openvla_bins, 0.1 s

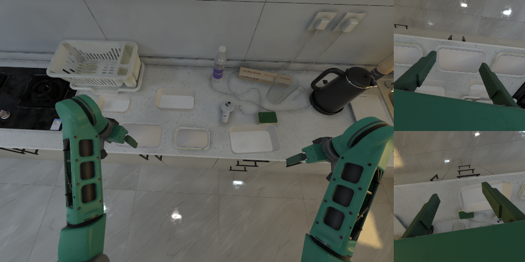R 388 106 578, 0 36 93, -100 9 -3, 92. L -293 45 622, 0 37 93, -98 -18 7, 94. Base. Camera 1633, 0 -36 -93

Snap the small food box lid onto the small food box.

114 124 135 128 123 115 128 136 126 133 128 133 141 132 128 128 128
